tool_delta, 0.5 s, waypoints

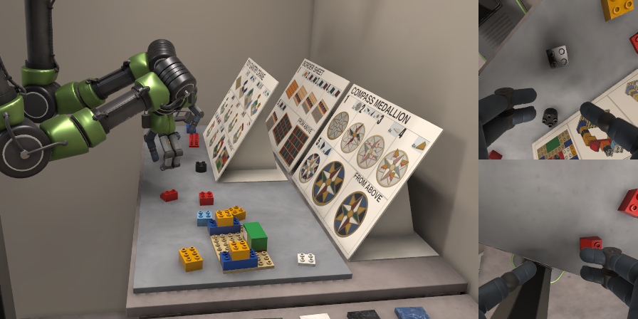R -177 418 1086, 0 100 -1, 58 0 -81, 47, tips 0 -33 129, 12 32 131, -12 32 131. L -147 403 1281, 0 100 -1, 63 1 78, 47, tips 0 33 129, 12 -32 131, -12 -32 131. Base. Camera 495, 1 34 94, 100 -3 0

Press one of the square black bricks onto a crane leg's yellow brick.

R615324513501500435499t500500500i500499500m500500500 L695606500499500468501t500500500i500500500m500500500 B500500500
